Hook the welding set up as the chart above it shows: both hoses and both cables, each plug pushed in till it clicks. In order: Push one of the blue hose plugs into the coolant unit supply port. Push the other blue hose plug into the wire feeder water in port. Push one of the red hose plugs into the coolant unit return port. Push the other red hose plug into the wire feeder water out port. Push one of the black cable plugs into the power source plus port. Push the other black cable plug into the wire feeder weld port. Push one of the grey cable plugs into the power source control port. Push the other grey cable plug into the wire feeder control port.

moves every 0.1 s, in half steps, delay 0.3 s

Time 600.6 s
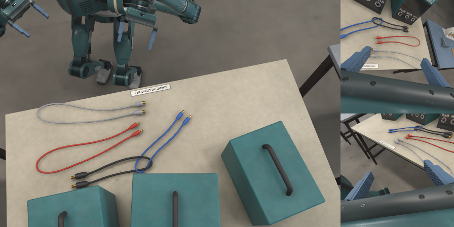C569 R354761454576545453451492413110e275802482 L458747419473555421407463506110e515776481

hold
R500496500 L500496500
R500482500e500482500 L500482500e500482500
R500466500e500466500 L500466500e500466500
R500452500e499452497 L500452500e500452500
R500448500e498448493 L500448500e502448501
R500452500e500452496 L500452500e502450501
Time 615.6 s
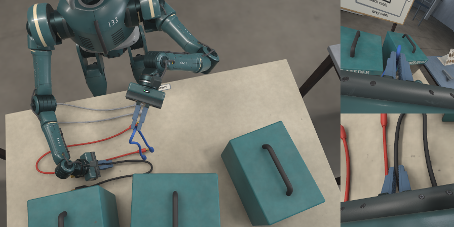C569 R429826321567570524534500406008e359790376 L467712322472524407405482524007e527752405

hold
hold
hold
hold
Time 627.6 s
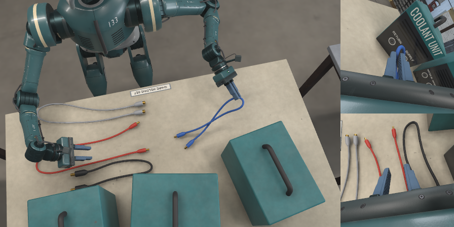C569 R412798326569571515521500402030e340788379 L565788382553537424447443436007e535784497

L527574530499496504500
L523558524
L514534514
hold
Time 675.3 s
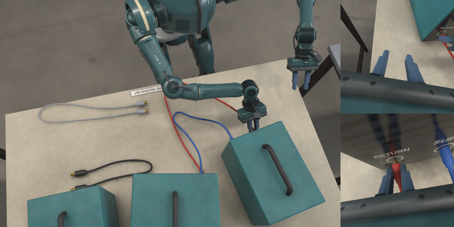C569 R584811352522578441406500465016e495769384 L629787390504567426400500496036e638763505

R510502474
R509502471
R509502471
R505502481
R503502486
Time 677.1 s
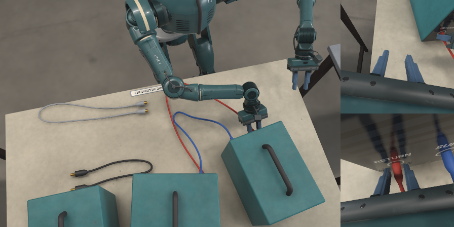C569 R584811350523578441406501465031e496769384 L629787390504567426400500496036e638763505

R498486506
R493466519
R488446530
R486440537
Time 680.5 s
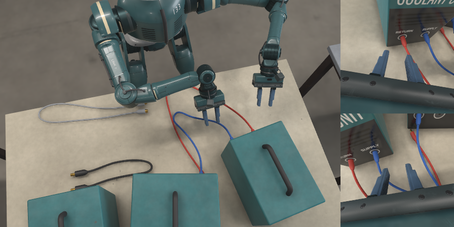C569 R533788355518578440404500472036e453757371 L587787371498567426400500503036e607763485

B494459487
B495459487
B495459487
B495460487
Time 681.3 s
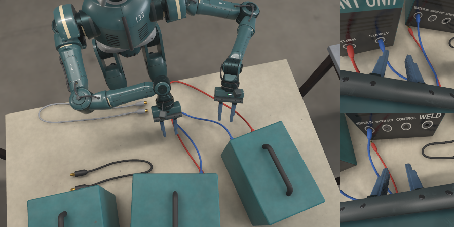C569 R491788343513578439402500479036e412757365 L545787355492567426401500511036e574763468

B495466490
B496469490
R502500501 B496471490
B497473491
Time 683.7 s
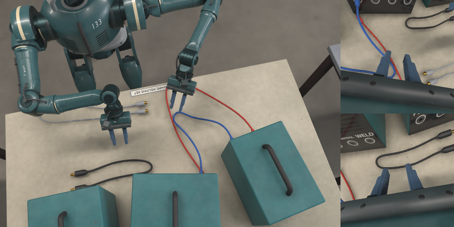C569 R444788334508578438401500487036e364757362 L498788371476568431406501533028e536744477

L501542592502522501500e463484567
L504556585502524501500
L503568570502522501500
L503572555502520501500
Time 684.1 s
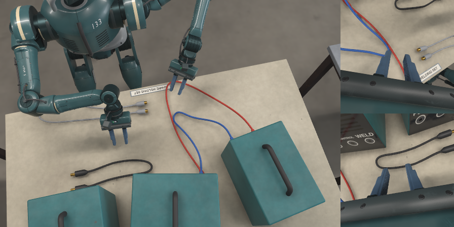C569 R444788334508578438401500487036e364757362 L497793392467569436411500545028e528729495

L497566529503514499500
L495556509
L494534500
L498512499500502500500
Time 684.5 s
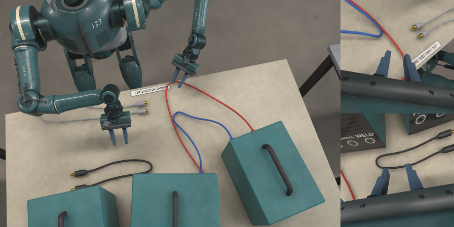C569 R444788334508578438401500487036e364757362 L498807405459570442418500558028e524731503

hold
hold
L485514483501500498500
L469528469
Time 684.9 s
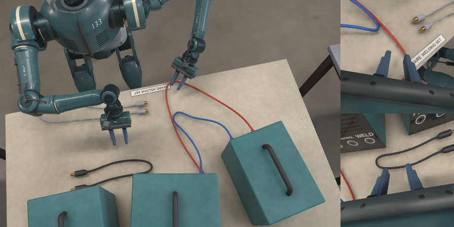C569 R444788334508578438401500487036e364757362 L497813405458570443420500559028e527733500

L462536460
L464536460
L473534470
L482534480
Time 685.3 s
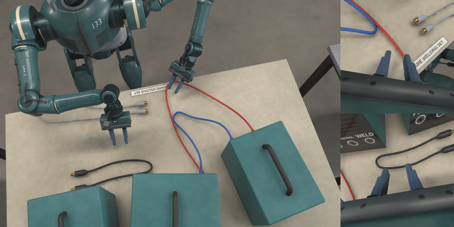C569 R444788334508578438401500487036e364757362 L493817401458571443420500560028e529735495

L490534487
L495532492501500498500
L498520495
hold
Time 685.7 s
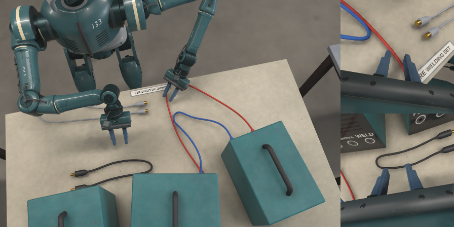C569 R444788334508578438401500487036e364757362 L488824395458571443420500560028e534741484

hold
hold
L500504500500500500472
hold
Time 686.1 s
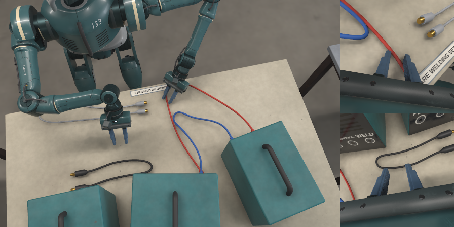C569 R444788334508578438401500487036e364757363 L487827394458571443420500560028e535743481

hold
L498504499502500501500
hold
hold
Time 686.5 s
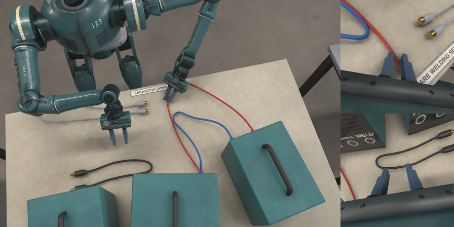C569 R444788334508578438401500487036e364757362 L487827394458571443420501560013e535743481

hold
hold
hold
hold
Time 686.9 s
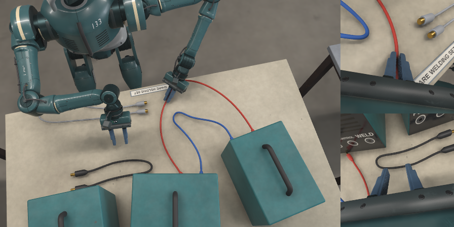C569 R444788334508578438401500487036e364757362 L487827394458571443419500559007e535744481

L497496514
L494490528
L489490534
L486496537
L486502535
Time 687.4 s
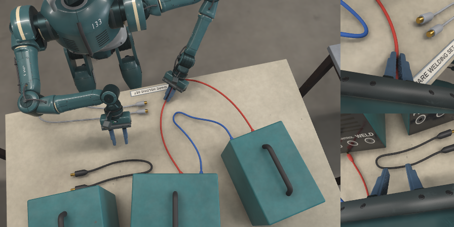C569 R444789334508578438401500487036e364757362 L487827396458571443419500559007e535743482

L488506532
L492506521
hold
hold
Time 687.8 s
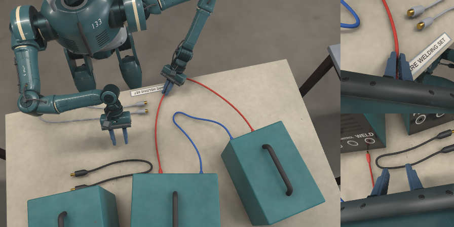C569 R444788334508578438401500487036e364757362 L484827404458571443420500559007e533737486

hold
L498500499
L502500501500498500500
L521500508500488500500e491498522
L538500517500476500500e482498547
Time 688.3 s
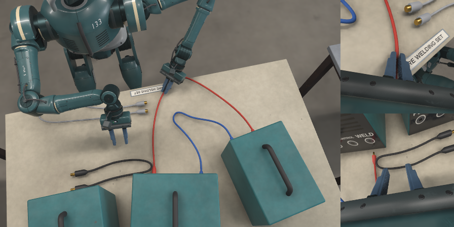C569 R444788334508578438401500487036e364757362 L484827405458571443420500559007e533737486

L550500521498468499500e472506566
L550500521498466499500e467514575
L550500519500468500500
L549500519500468500500
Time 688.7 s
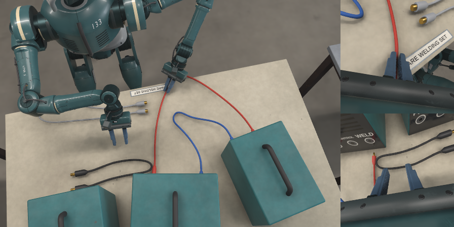C569 R444788334508578438401500487036e364757362 L489827408465571439413500550007e530737494

L549502519500468500500
L543502517500470500500
L528502511501480498500
hold
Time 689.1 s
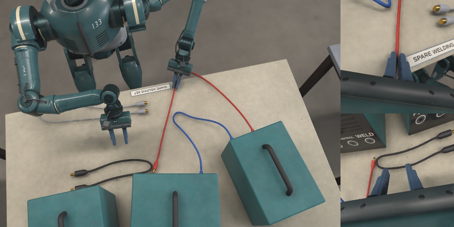C569 R444788334508578438401500487036e364757362 L499827412478571433405500531007e524740505

hold
hold
L500500500500500500521
hold
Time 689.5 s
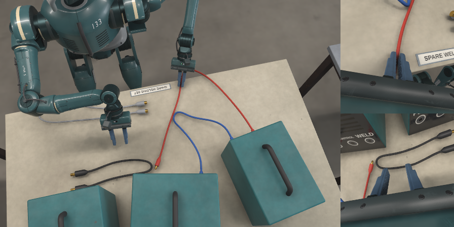C569 R444788334508578438401500487036e364757362 L504827414489571430401501516007e518745514

hold
hold
hold
hold
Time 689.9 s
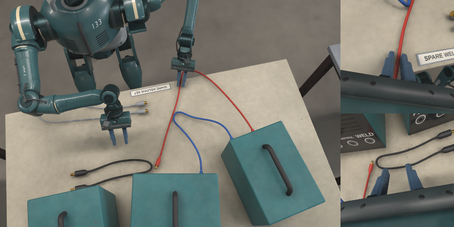C569 R444788334508578438401500487036e364757362 L504827414489571430401501516024e518745514

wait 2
L502486505
L505462515
L504444501
L497436469500502500500
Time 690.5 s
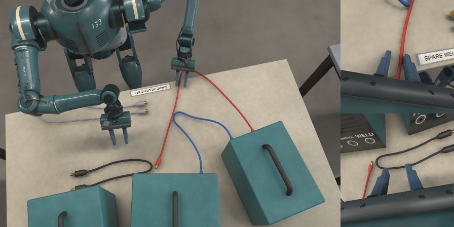C569 R444788334508578438401500487036e364757362 L505827414489571430401501516028e518745514

L493436435499504502500
L491442411497504501500
L489448399497504501500
L492450398498504499500
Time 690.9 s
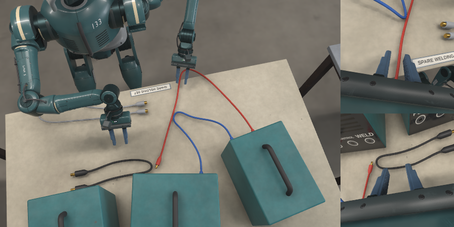C569 R444788334508578438401500487036e364757362 L505815411488571430401501517028e518735513

L490452398498504499500
L489452395498504499500
L486458392497504501500
L482466390497506501500
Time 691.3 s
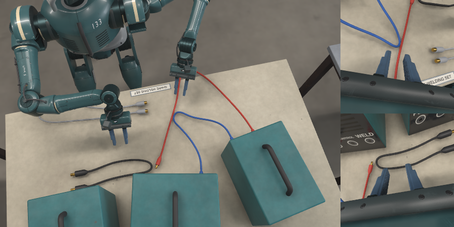C569 R444788334508578438401500487036e364757362 L502804390485570430402500520028e527741500

L477478393496506500500
L472490389496506500500
L468512393496506499500
L464534400496508499500
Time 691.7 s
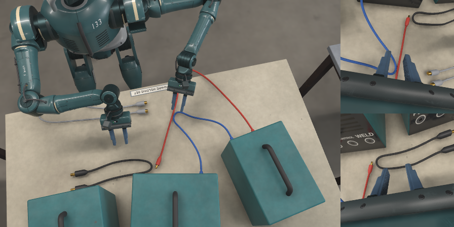C569 R444788334508578438401500487036e364757362 L499796368482569430403499524028e536747479

L461550412497508501500
L462560421497506501500e483524410
L471562435497504501500e479526426
L480560452e482524446
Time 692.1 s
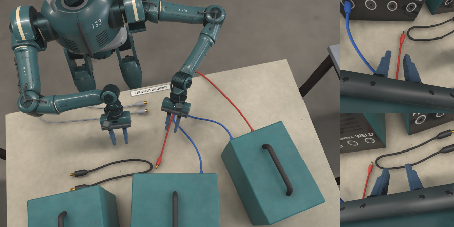C569 R444788334508578438401500487036e364757362 L491799346478567429404500529028e537752455

L489548472498502499500e488520470
L497524490
hold
L501502503
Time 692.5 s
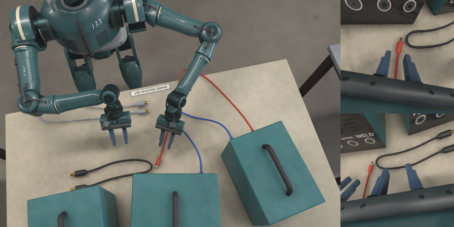C569 R444789334508578438401500487036e364757362 L485811333475566429405499532028e533757438

hold
L495510492
L485522473
L475532458498500499500
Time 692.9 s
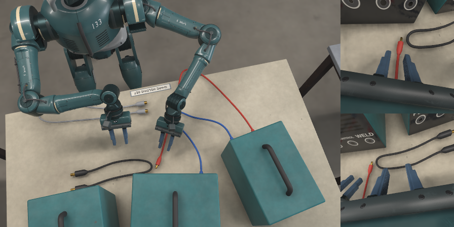C569 R444788334508578438401500487036e364757362 L485813333476566429405500532028e532759437

L473536453
L478536462497500501500
L485534473
L492532482
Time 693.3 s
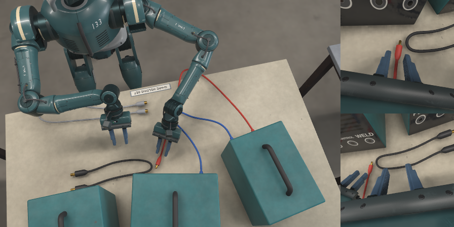C569 R444788334508578438401500487036e364757362 L481818326476566429405500532028e530761431

L495530485
L497522490
hold
L501504498
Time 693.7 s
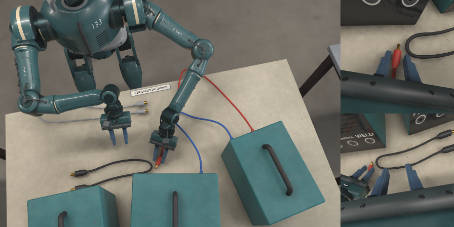C569 R444788334508578438401500487036e364757362 L478825321475565428405500533028e525766425

hold
L501504498500500500472
hold
hold
hold
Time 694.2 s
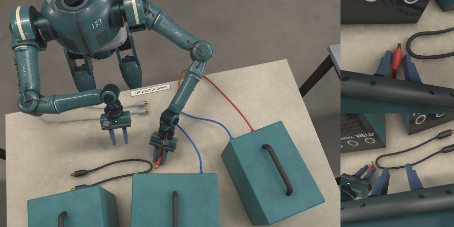C569 R444788334508578438401500487036e364757362 L478827320475565428405500532028e524768424

hold
L498504499
hold
hold
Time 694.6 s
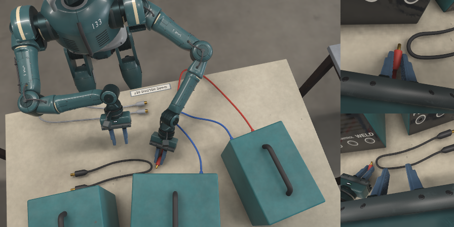C569 R444788334508578438401500487036e364757362 L478827320475565428405500532016e524768424

L502478505
L513452511503498499500
L539434511503490499500
L563442509507482498500e521460523
L587454503510474497500e518462520
L600466498511468498500
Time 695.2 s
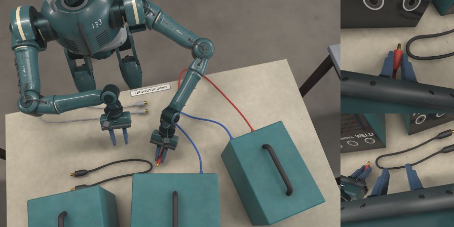C569 R444788334508578438401500487036e364757362 L480820322477565428405500531016e526766425

L602476490513466499500
L591482480511470498500
L560496465507480498500
L534506457504490500500
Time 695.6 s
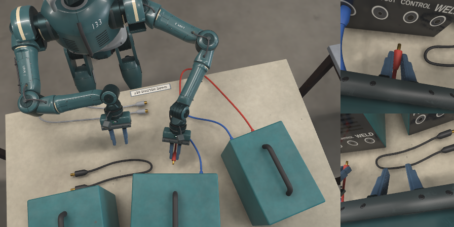C569 R444788334508578438401500487036e364757362 L498811322491571430401500512016e529759430

L513508471503496499500
L504502489
hold
L498500499
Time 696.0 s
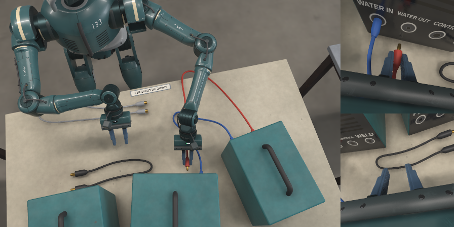C569 R444788334508578438401500487036e364757362 L510811315500574433400500500016e527758425

hold
L499500497
L492500486
L485498473497500501500
L481498467
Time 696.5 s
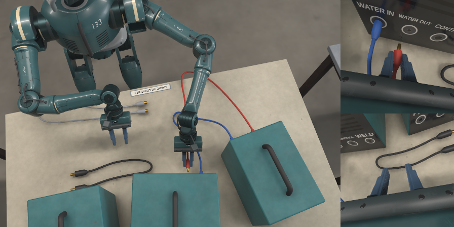C569 R444788334508578438401500487036e364757362 L510811314501574433400500499016e526758424

L483498468498500499500
L489498474498500499500
L495498481
L501500487
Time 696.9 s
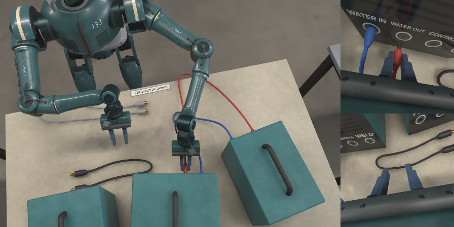C569 R444788334508578438401500487036e364757362 L507811309500574432400500499016e524759420

L502500490
L501500487
L499500487
L499500487
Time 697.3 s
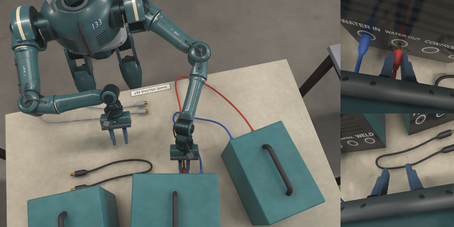C569 R444788334508578438401500487036e364757362 L506811305500573432400500499016e521759416

hold
hold
L499500485
L499500476
